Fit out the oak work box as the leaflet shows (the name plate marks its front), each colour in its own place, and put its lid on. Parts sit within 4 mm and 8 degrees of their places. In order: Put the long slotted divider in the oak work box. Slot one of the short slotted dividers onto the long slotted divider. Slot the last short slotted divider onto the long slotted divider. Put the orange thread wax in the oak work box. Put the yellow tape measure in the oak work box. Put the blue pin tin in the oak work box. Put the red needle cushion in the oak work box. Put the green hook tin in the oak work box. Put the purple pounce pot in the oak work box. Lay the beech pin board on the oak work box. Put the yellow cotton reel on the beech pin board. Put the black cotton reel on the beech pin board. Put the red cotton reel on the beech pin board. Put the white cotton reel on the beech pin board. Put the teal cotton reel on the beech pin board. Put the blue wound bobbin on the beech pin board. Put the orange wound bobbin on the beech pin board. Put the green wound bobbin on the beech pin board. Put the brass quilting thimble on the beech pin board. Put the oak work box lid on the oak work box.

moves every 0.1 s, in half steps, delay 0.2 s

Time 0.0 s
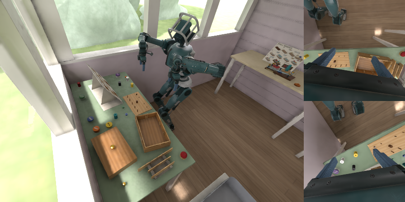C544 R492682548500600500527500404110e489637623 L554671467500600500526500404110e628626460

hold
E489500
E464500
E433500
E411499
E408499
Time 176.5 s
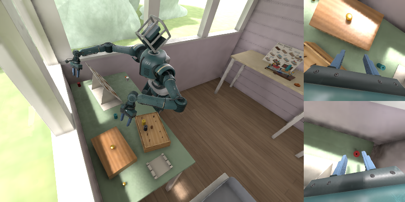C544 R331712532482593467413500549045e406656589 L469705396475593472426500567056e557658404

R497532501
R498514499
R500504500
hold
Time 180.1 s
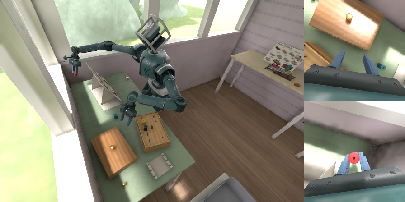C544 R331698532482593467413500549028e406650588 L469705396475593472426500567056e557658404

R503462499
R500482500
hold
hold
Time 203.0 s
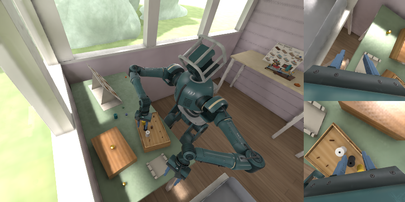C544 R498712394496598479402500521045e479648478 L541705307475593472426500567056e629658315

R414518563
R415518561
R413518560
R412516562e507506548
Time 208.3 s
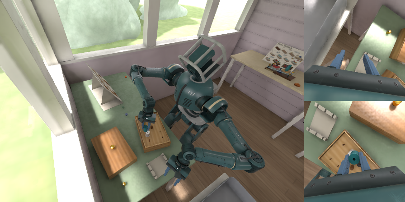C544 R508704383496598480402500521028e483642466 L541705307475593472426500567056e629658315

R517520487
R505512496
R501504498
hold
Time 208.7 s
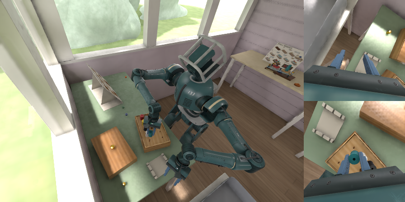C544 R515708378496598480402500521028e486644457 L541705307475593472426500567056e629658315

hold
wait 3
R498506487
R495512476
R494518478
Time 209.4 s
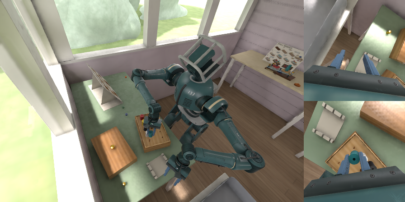C544 R515709376496598480402500521028e487645456 L541705307475593472426500567056e629658315

R496520486
R499522495
R499522497
R500528500
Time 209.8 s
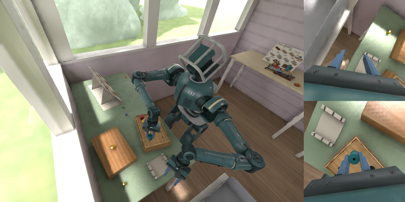C544 R515713373496598480402500521028e488647453 L541705307475593472426500567056e629658315

R502532501
R500528500
R500520500
R500512500
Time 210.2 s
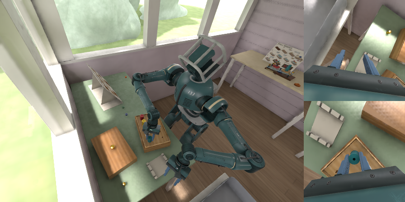C544 R515719373496598480402500521028e488650452 L541705307475593472426500567056e629658315

hold
hold
R500500500500500500510
R500500500500500500508
hold
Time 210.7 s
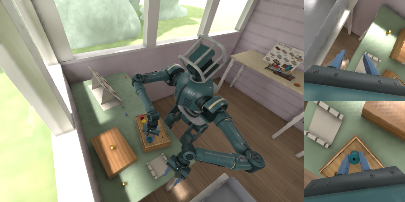C544 R515721373496598480402500521028e488652452 L541705307475593472426500567056e629658315

hold
R500496500
R500482500
R500466500500500500508
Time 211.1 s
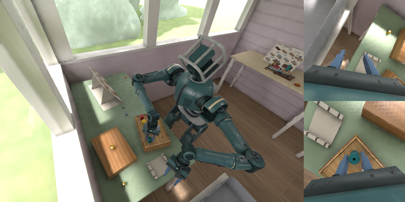C544 R515721373496598480402500521036e488652452 L541705307475593472426500567056e629658315

R498460503
R494462510503500499500
R480472530
R464484553504500500500e479480552
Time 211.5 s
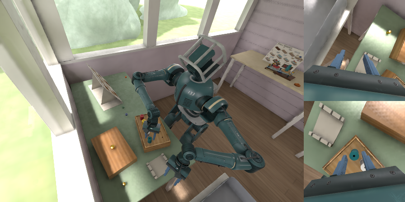C544 R514714374496598480402500521044e487649453 L541705307475593472426500567056e629658315

R450494570505500499500
R444500579505500499500
R442504582507500500500
R442504582507500500500
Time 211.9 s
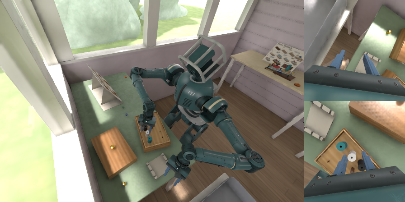C544 R505711386497598483402500521044e483645464 L541705307475593472426500567056e629658315

R442504582505500499500
R441504581505500499500
R442506582506500497500
R442506582508500498500e501500573
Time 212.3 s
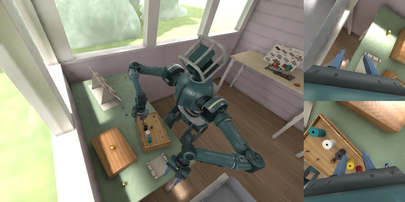C544 R492711404497599487402500521044e479646482 L541705307475593472426500567056e630658315

R442504582507500500500e506498573
R442504582505500499500e509504575
R442508582505500499500e512506570
R442514579507500500500
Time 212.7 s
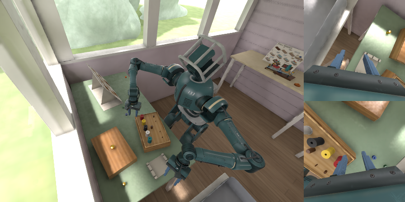C544 R479712423498600492402500521044e479647500 L541705307475593472426500567056e629658315

R447530574507500500500
R455550564507500500500
R469562545507500500500
R484564523505500499500
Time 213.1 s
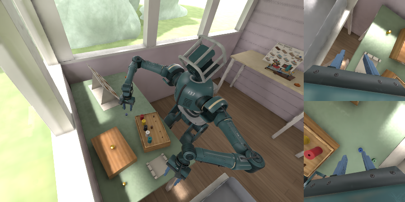C544 R467718440499600496402500521044e482649514 L541705307475593472426500567056e629658315

R494552510
R498534503502500501500
R500516500
hold
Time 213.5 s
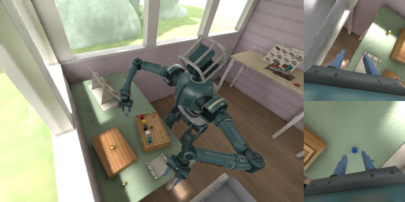C544 R464731445500600500402500520044e482655515 L541705307475593472426500567056e629658315

hold
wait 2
R500512500500500500492
R500524500
R498534499
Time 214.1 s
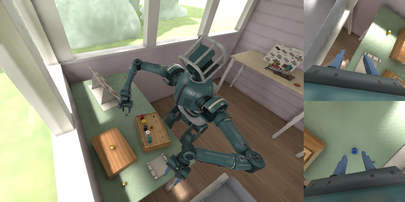C544 R464731444500600500402500521044e482656515 L541705307475593472426500567056e629658315

R498536499
R500528500
R500520500
R500510500
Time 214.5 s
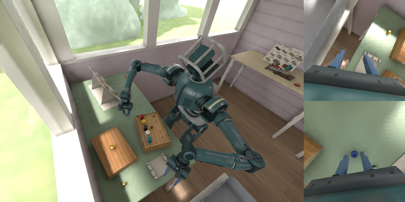C544 R464739444500600500402500520036e481659513 L541705307475593472426500567056e629658315

hold
hold
R500500500501500498464
hold
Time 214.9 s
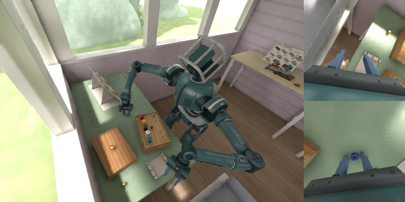C544 R464741444500600500402500521036e481659513 L541705307475593472426500567056e629658315

hold
hold
hold
hold
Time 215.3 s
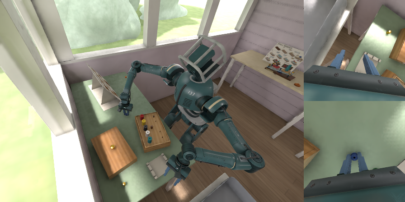C544 R464741444500600500402500521019e481659513 L541705307475593472426500567056e629658315

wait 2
R502484501
R507466504e503480511
R528456516e510474527 Le501494498
R551454528
R571458530
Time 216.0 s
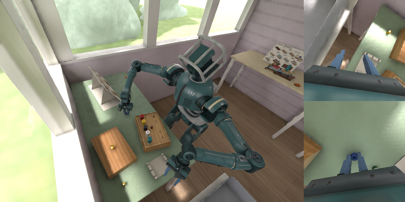C544 R465735445500600500402500521019e482656516 L541705307475593472426500567056e629657315

R582460518
R589468494
R589474471
R587480454e480484444
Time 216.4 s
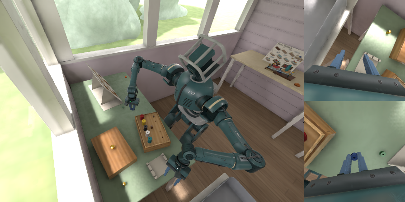C544 R479727450500600500402500520019e485654523 L541705307475593472426500567056e629657315

R584482445500500500500
R581484441
R581486441
R581486441
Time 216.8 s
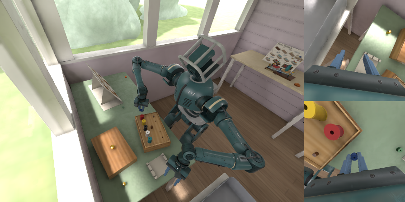C544 R498722441500600500402499521019e481651513 L541705307475593472426500567056e629658315

R579484440e493484401
R571486447
R561490455
R544492468
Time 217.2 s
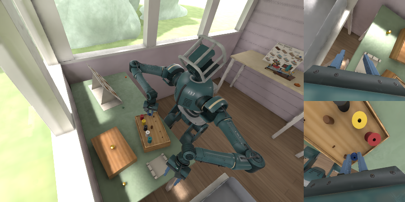C544 R516719428500600500402500521019e478648491 L541705307475593472426500567056e629658315

R528494480
R512498491
R504500498
hold
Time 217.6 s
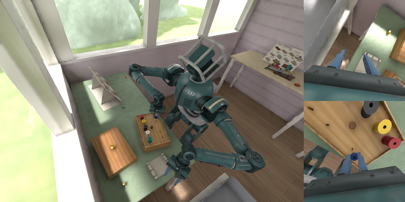C544 R527717420500600500402500521019e479647477 L541705307475593472426500567056e629658315

hold
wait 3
R498510492
R495518485
R497522489
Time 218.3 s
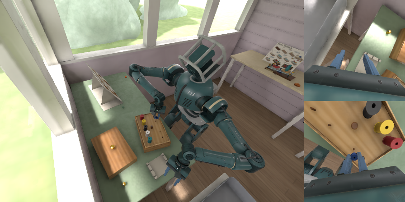C544 R527718420500600500402500521019e479648476 L541705307475593472426500567056e629658315

R499522495
R501520498
R500520500
R500518500
